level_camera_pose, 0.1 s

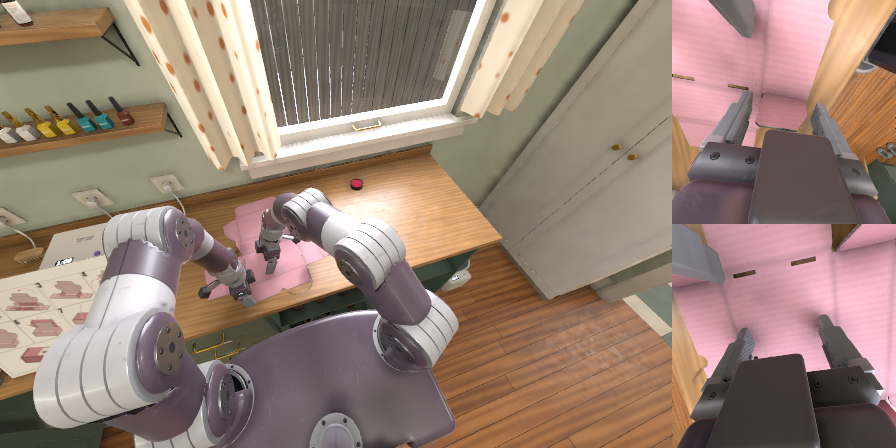R -257 795 403, -31 94 -13, -40 0 92, 86. L -295 778 279, 0 100 1, 40 1 -91, 78. Base. Camera 814, 0 81 58, 100 0 0
R436699351469594487460500592086 L426695320500600501540501409078 B500500500

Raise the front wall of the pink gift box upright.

R436701351470594486460501592086 L426694322500600501540501408078
